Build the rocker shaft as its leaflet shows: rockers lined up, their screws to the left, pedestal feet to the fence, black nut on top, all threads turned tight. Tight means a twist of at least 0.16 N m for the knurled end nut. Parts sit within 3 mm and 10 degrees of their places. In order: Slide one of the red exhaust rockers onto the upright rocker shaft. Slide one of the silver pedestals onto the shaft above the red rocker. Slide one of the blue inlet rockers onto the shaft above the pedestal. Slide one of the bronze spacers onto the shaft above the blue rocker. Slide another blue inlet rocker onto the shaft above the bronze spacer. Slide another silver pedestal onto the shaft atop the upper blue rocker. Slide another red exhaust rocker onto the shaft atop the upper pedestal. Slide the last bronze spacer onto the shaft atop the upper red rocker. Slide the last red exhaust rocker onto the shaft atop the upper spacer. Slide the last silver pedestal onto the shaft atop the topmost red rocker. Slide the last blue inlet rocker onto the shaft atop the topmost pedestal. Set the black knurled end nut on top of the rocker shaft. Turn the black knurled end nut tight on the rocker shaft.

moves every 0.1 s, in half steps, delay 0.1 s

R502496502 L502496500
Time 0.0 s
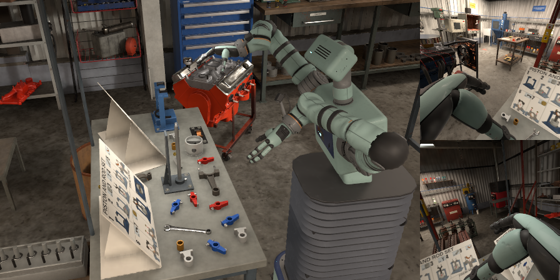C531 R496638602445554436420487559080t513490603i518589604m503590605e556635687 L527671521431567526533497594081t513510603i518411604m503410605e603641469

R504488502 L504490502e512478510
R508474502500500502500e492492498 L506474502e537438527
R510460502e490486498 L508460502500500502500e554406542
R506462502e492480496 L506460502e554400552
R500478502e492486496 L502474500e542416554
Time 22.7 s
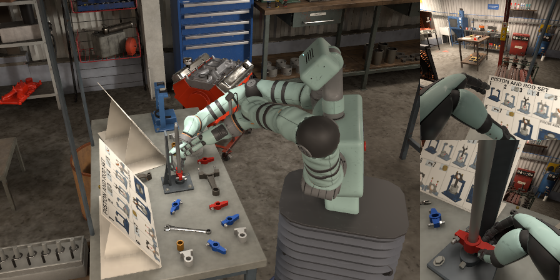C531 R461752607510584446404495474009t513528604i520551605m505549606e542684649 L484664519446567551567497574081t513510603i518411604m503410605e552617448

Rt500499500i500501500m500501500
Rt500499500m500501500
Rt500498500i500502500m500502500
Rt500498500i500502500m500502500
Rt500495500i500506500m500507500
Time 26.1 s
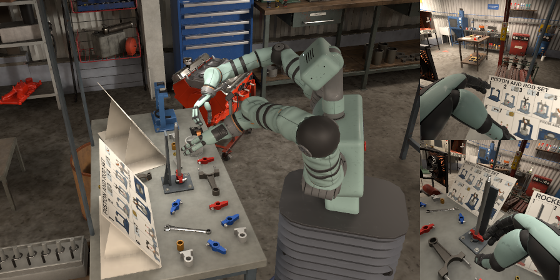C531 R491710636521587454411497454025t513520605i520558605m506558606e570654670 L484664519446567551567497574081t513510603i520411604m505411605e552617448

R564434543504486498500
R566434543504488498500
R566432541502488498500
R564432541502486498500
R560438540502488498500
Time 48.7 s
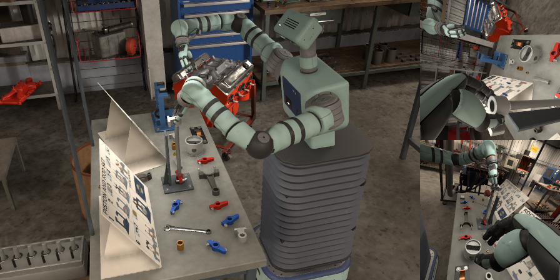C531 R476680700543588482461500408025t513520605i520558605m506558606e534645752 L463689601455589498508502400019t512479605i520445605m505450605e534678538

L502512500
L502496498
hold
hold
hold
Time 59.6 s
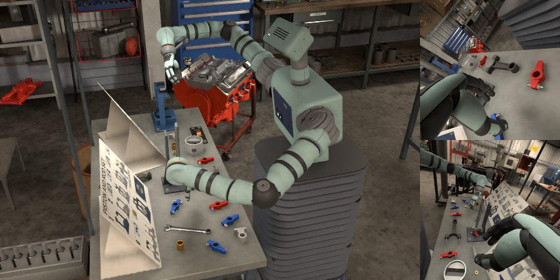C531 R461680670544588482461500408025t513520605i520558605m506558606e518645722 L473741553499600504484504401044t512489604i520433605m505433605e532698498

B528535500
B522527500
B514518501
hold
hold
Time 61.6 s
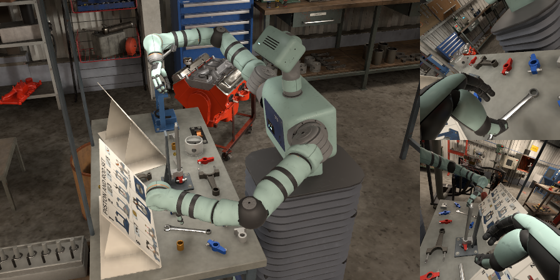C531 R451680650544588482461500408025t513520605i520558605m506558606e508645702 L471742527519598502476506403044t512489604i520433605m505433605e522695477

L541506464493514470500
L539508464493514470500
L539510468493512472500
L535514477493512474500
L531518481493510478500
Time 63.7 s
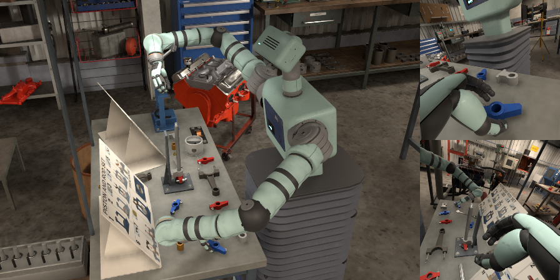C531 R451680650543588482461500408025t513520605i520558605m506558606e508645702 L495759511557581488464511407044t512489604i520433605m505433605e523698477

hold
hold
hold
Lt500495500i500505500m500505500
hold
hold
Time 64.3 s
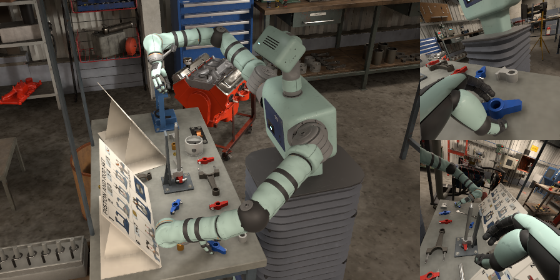C531 R451680650544588482461500408025t513520605i520558605m506558606e508645702 L495761511557581488464511407040t512487604i520434605m505435605e523699478

Lt500496500i500505500m500504500
Lt500496500i500505500m500504500
Lm500504500
Lt500497500i500504500m500504500
Lt500497500i500505500m500504500
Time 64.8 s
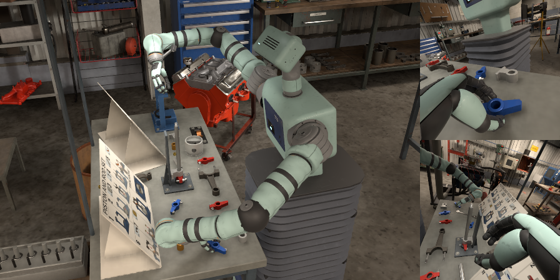C531 R451680650544588482461500408025t513520605i520558605m506558606e508645702 L495761511557581488464511407028t513481604i520441605m505441605e523699478

Lt500497500m500504500
Lt500501500i500499500m500504500
Lm500505500
Lt500496499i500503499m500501499
Lt501487497i499507498m500503498
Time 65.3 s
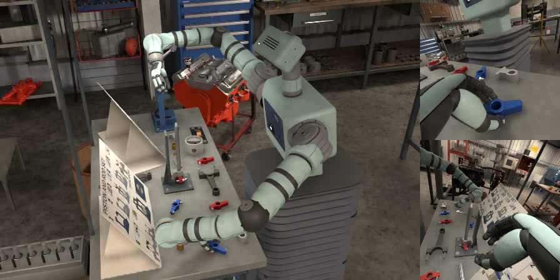C531 R451680650544588482461500408025t513520605i520558605m506558606e508645702 L495761511557581488464511407026t513482604i520442605m505445605e523699478

L504498500
L504484500t501490498i500505499
L502460500t501489498i500506499m500504499
L502436500t501487497i499507498m500505498
L502414502t501486497
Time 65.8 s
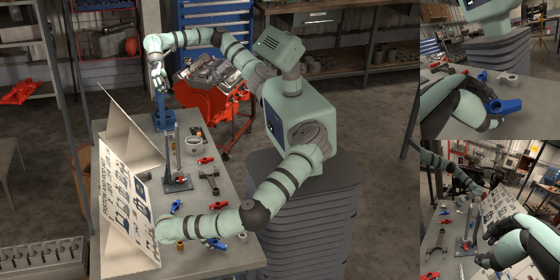C531 R451680650544588482461500408025t513520605i520558605m506558606e508645702 L495755511557581488464511407022t513479604i520444605m506445605e524697476

L504400500500500498500t501485496i499508498m499507498
L502394500t502483496i499509498m499507498
L502398500t502482495
L502408500i498510497m500507497
L502424500t502483495
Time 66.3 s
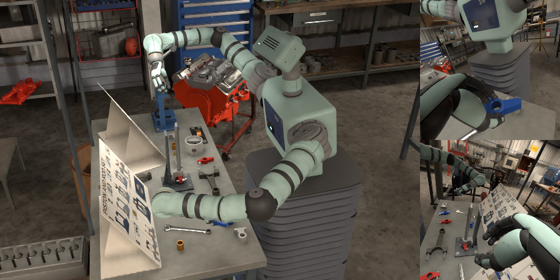C531 R451680650544588482461500408025t513520605i520558605m506558606e508645702 L495728511557581487464510407021t513478604i520444605m505445605e526683470

L502442500
L504462500
L504482500
hold
hold
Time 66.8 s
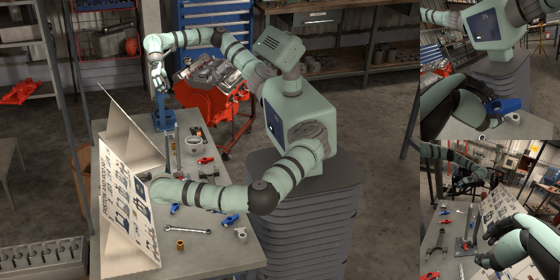C531 R451680650544588482461500408025t513520605i520558605m506558606e508645702 L495718511557581488464511407021t513479604i520445605m505445604e527676469

hold
B497495500
B492485500
B487474500
B482464500
B478457500
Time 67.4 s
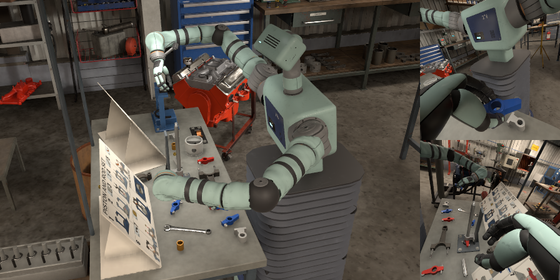C531 R453680657544588482461501408025t513520605i520558605m506558606e511645709 L497718518557581488464512407021t513479604i520445605m505445604e529676476

B475451500
B473446500
B472444500
B472444499
B473446499
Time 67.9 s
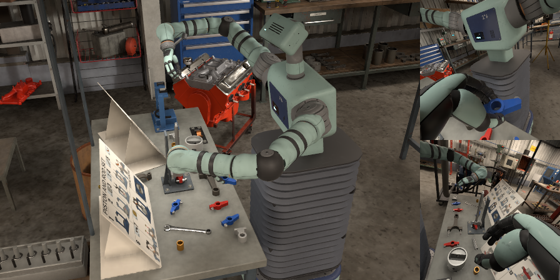C531 R462680690543588482461500408025t513520605i520558605m506558606e518645739 L506718551557581488464511407021t513479604i520445605m505445604e536676506

B475451500
B478457500
B482465500
B487475500
B492485500
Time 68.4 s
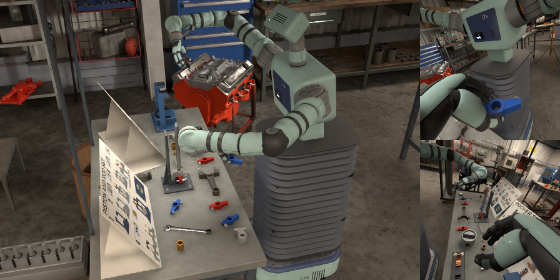C531 R469680717543588481461500408025t513520605i520558605m506558606e525645767 L513717578557581487464511407021t513479604i520445605m505445604e544676534

hold
hold
hold
hold
hold
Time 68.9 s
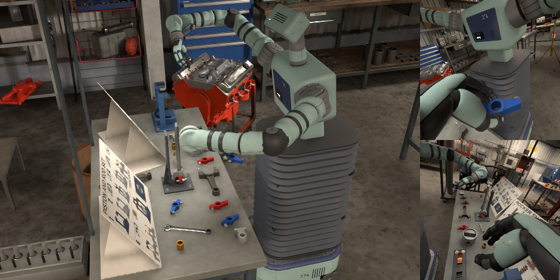C531 R469680718544588482461500408025t513520605i520558605m506558606e527645771 L513718579557581488464511407021t513479604i520445605m505445604e545676538

hold
hold
hold
L500496496496494506500
L500494494490488510500
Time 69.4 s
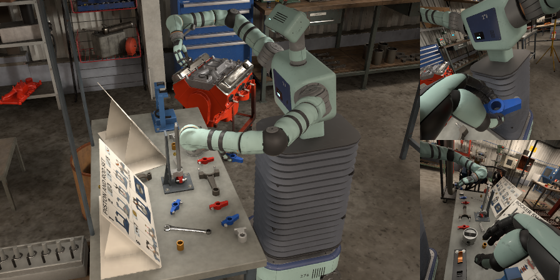C531 R469680719544588482461500408025t513520605i520558605m506558606e527645771 L513718580557581488465510407021t513479604i520445605m505445604e545676538

L500492494489484514500
L498490492487478521500
L496490488485476523500
L493490486487476521500
L491490484487476523500
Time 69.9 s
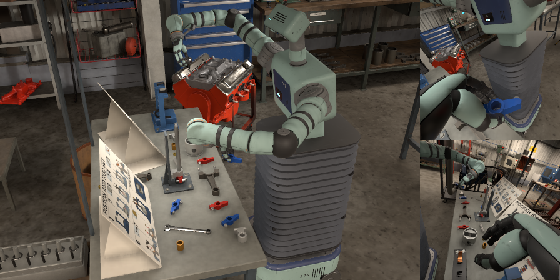C531 R469680719543588482461500408025t513520605i520558605m506558606e527645771 L511716577545588486483493402021t513479604i520445605m505445604e552675533

L491490484487476523500
L491488482489478524500
L493490482489478524500
L493490480491476524500t501483495i499510497m500506498
L491488478493476526500
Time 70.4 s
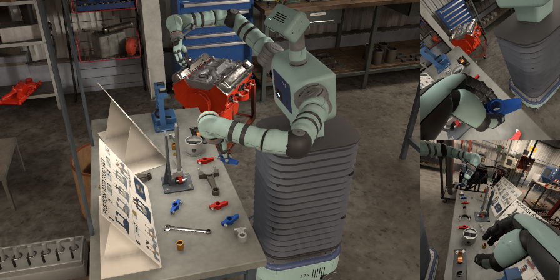C531 R469680719544588482461500408025t513520605i520558605m506558606e527645771 L508714572527595484508481402021t513479604i520445605m505445604e561673529

L491488478493478526500
L491488478493478526500
L493490476495476526500
L495490476495476526500
L497488474497478526500
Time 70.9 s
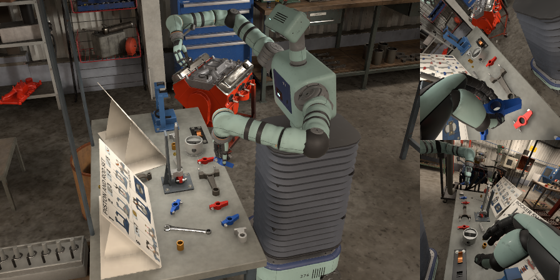C531 R469680719544588482461500408025t513520605i520558605m506558606e527645771 L504712566506598482535481409021t512478604i520445605m505445605e573670525

L497488474499478528500
L499488474499478528500
L501486474499478528500
L503486474501478530500
L507486472505480530500
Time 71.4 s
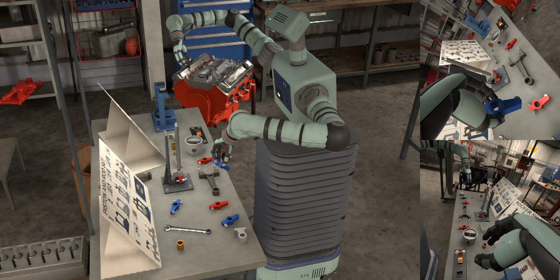C531 R469680719544588482461500408025t513520605i520558605m506558606e527645771 L502709558484597479558492419021t512478604i520445605m505445605e588664523

L511484472507480528500
L511484474507480528500
L513482473509482528500t501485496i499509498m500505499
L515478473511482530500t501487497i499508498m500504499
L513474471513480527500t501488497i499507498
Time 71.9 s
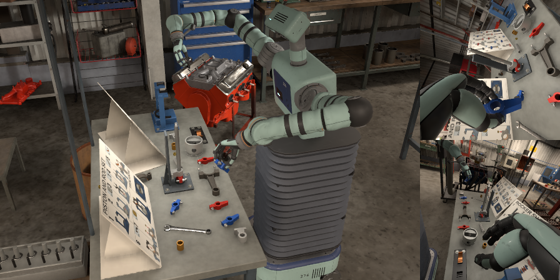C531 R469680719544588482461500408025t513520605i520558605m506558606e527645771 L504705551463591482571516432021t512478604i520444605m506445605e603646529

L511470472517480525500t501486496i498508497m499505498
L503470480519482523500t501488497i499507498
L494470492521482521500m500504499
L488472500525482519500
L486476509527484517500
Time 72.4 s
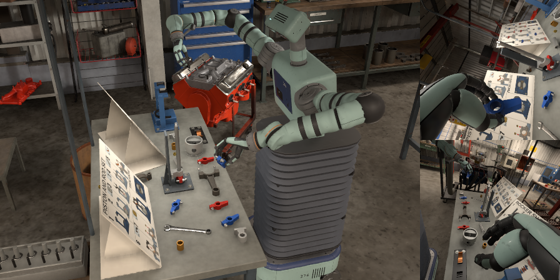C531 R469680719543588482461500408025t513520605i520558605m506558606e527645771 L504697546446583489576543451022t512479604i520444605m505445605e612645532

L486478513529484515500t502486496i498509498m500506498
L489478514530482511500t502484495i498510497
L491480514530484507500t502482495m499507497
L491482514530484505500
L493484514530484503500
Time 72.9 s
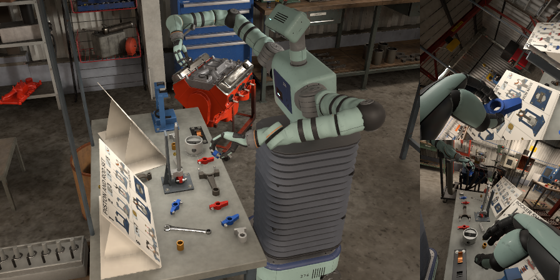C531 R469680719543588482461500408025t513520605i520558605m506558606e527645771 L499692549438578502576561479021t512478604i520445605m505445605e613650530

L495484514532484499500
L497484514532484497500
L499484514530484495500
L501486514530484491500
L503486514530486489500
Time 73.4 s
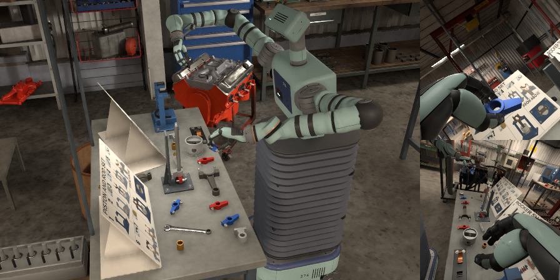C531 R469680719543588482461500408025t513520605i520558605m506558606e527645771 L498689554439578516579560510021t512479604i520445605m505445605e612649530

L503488514527486487500
L505488514527484485500
L507488514527484485500
L509486514527486483500
L511488516525486481500
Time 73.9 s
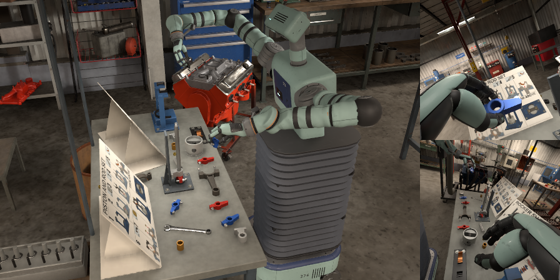C531 R469680719544588482461500408025t513520605i520558605m506558606e527645771 L499686558447580529583542537021t512479604i520445605m505445605e610647530

L513490518523486479500
L513490518523488479500
L513490516521490481500
L510492512515492485500
L510494510510494490500
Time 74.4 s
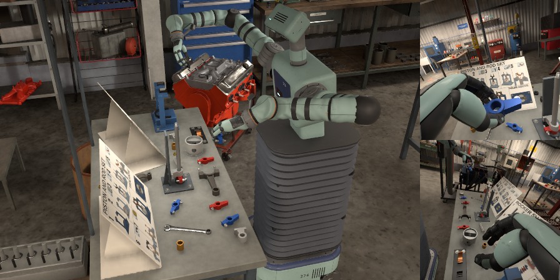C531 R469680719544588482461500408025t513520605i520558605m506558606e527645771 L502684563458581541583517553021t512479604i520445605m505445605e609646531

L506496506506498494500
hold
L502496500
hold
B500499500
B505494500
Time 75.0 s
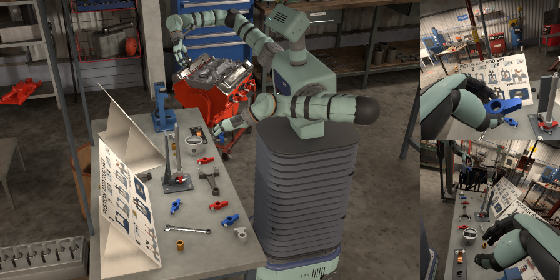C531 R469680719544588482461500408025t513520605i520558605m506558606e527645771 L502684564461581543583511555021t512479604i520445605m505445605e609646530

B513485500
B522475501
B529466501
Lt503482495i498511497m500506498 B535459501
B538456501
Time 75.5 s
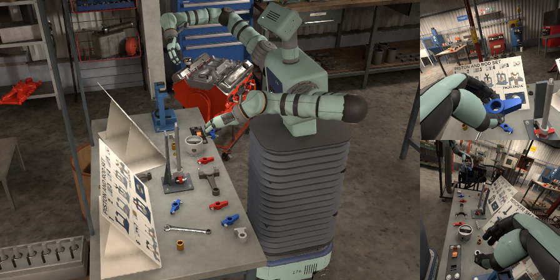C531 R459680726543588482461500408025t513520605i520558605m506558606e515645779 L493684571460581543583511555021t512479604i520445605m505445605e597646538

B538456501
B535458500
B530464500
B524472501
B517481501
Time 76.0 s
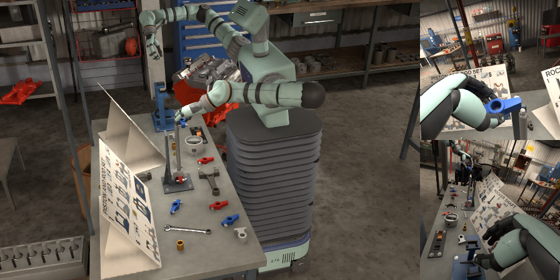C531 R433681746544588482462500408025t513520605i520558605m506558606e491645797 L467684591461581543583511555021t513478604i520444605m505445605e575646557

B507491500
hold
hold
hold
hold
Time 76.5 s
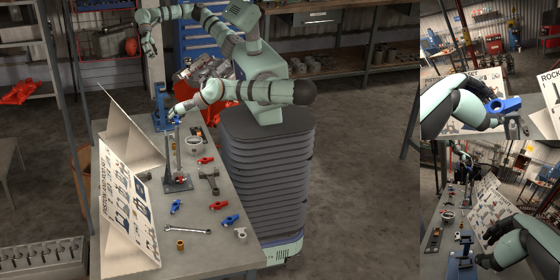C531 R429680749543588482462500408025t513520605i520558605m506558606e486645802 L463684594460581543583512555021t513478604i520444605m505445605e570646562

hold
hold
hold
hold
hold
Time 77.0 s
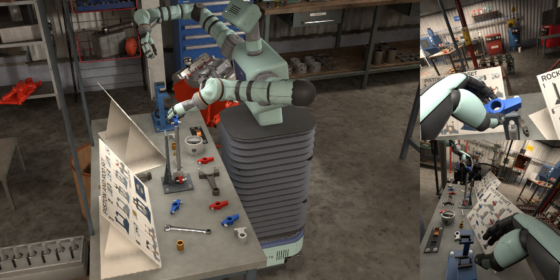C531 R428681749544588482462500408025t513520605i520558605m506558606e486645801 L462684594460581543583511555021t513478604i520444605m505445605e569646561

hold
L500500504500500498500
L500500510500502496500
L502500512498504496500t501483495i499511496
L502500510498504496500
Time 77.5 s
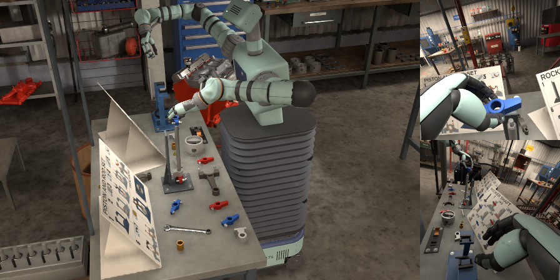C531 R429680749544588482462500408025t513520605i520558605m506558606e486645801 L463684595462582543583510555021t513478604i520444605m505445605e568646561

L502500510500502496500
L502500510500502496500
L502502510500502496500
L500500510500502496500
L500500510498504496500
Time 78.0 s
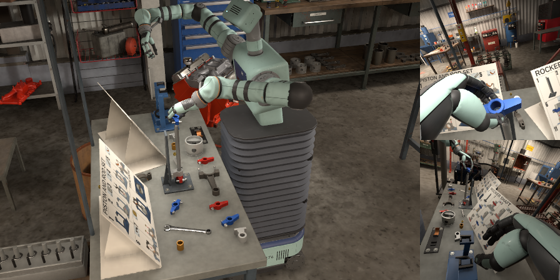C531 R429680749544588482462500408025t513520605i520558605m506558606e486645801 L463686598466584543585507552021t512478604i520445605m505445605e566647560

L502500510498504496500
L504504508
L502506504
L502508500
L504508500
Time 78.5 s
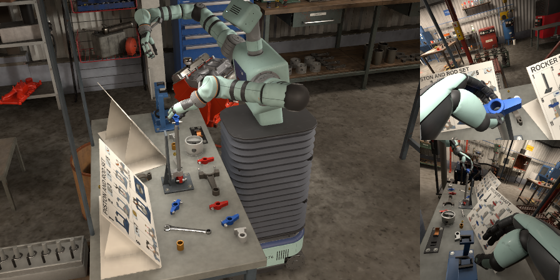C531 R429680749544588482462500408025t513520605i520558605m506558606e486645801 L463687600470585543586505550021t512478604i520445605m505445605e563648559

L504508500
L502508500
L502508500
L502508500
L502508500
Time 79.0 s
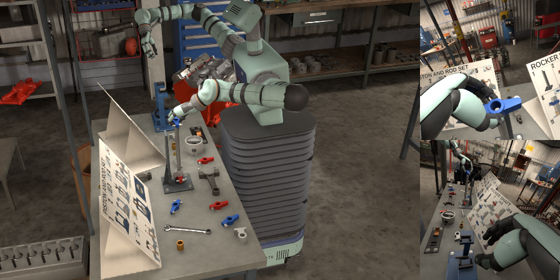C531 R429680749544588482462500408025t513520605i520558605m506558606e486645801 L463690600470585543586505550021t512478604i520445605m505445605e563648559

L502508500
L504508500
L504508500
L502508500
L502506500
